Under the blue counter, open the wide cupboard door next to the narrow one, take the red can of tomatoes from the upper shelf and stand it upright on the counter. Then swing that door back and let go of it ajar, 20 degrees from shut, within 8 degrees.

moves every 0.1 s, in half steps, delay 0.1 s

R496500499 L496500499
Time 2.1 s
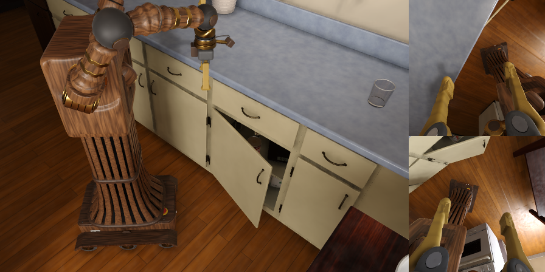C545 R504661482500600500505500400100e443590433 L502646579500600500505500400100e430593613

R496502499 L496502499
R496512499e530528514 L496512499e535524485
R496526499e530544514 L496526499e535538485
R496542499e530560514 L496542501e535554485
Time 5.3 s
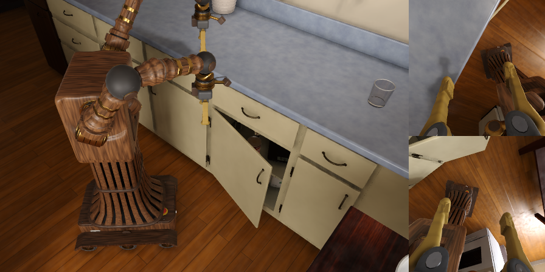C545 R504700482500600500505500400100e444628433 L502684579500600500505500400100e430632613

R522542501501496494500
R538570501503492490500
R548588503504490488500
R556604502504488486500
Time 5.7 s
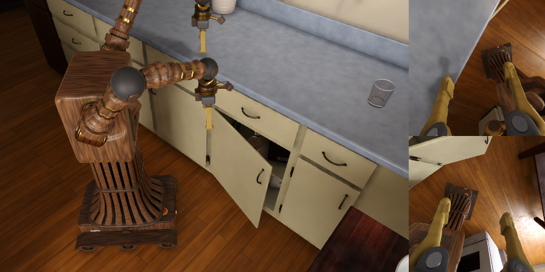C545 R509707482503600501508500400100e447630434 L502684579500600500505500400100e430632613

R562614503504488484460e584564518
R566622502505486482460e586574519
R568624502507486481460e586580519
R568624502507486479465e584584522
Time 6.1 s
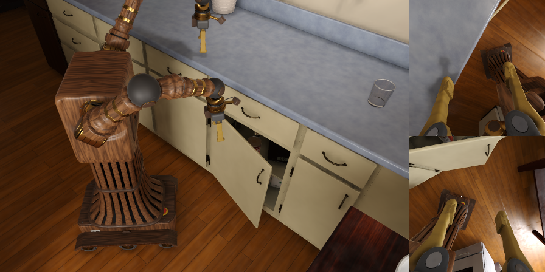C545 R520727483511599504516502401069e456637436 L502684579500600500505500400100e430632613

R568624502507486479500
R566624502505484479500
R567624500505484479500
R567624500505482477500
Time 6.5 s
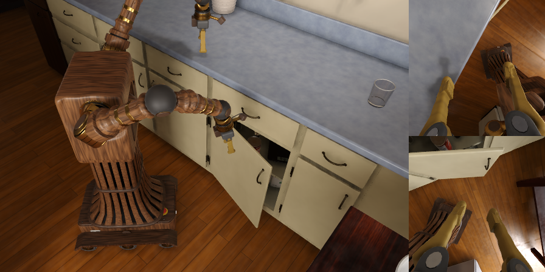C545 R532748483521597509525503403044e467648439 L502684579500600500505500400100e430632613

R565624499507482477500
R565626499507482477500e562630515
R563624501507482477500e555638512
R561622501508482475500e547646509
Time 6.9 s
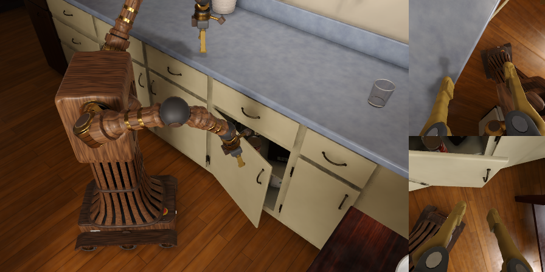C545 R544770483532594515535503406044e476662443 L502684579500600500505500400100e430632613

R557618500508482475500e538652505
R551604499505484477500e527652496
R542590500505486480500e516644490
R533568499504490484500
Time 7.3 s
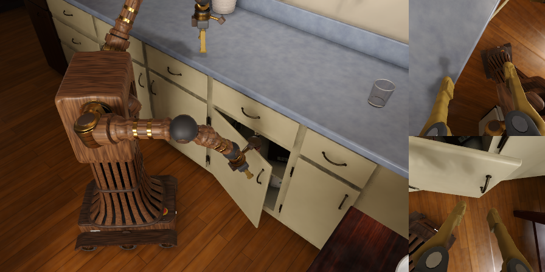C545 R554789483541588523545502411044e483682444 L502684579500600500505500400100e430632613

R521550497504492486500
R508528499
hold
R493498503
